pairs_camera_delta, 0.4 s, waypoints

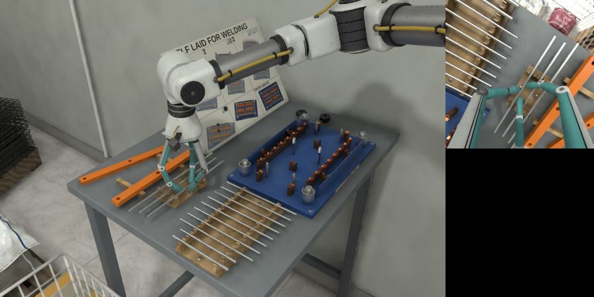R -81 91 988, 3 84 55, -78 -32 54, 22, tips 0 -6 198, 19 12 199, -20 11 200. Base. Camera 640, -3 -84 -55

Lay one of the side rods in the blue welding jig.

rotation rx=-0.1 ry=+0.2 rz=-0.4 grip=+3 thumb thumb_x=+0 thumb_y=+1 thumb_z=+0 index index_x=+3 index_y=+1 index_z=+0 middle middle_x=-2 middle_y=+1 middle_z=+0 | base forward=+0 left=+0 turn_left=+0.1
